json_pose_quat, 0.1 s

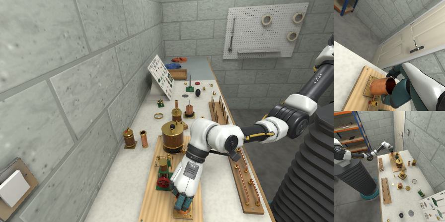R 672 -160 91, 19 -20 -96, 71 71 0, 43, tips 15 16 124, 24 75 126, 6 74 125, -10 42 56, -22 42 51. Base. Camera 811 99 592, -32 -79 -52, -91 41 -6
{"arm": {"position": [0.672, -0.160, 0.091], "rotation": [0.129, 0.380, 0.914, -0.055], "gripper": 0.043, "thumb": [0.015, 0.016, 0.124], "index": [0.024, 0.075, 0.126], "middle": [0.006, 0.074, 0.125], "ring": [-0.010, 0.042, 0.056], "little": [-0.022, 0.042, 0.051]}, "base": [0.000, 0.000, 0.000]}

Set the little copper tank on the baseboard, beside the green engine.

{"arm": {"position": [0.672, -0.160, 0.088], "gripper": 0.029, "thumb": [0.015, 0.040, 0.119], "index": [0.023, 0.062, 0.123], "middle": [0.007, 0.063, 0.122], "ring": [-0.010, 0.043, 0.056]}}
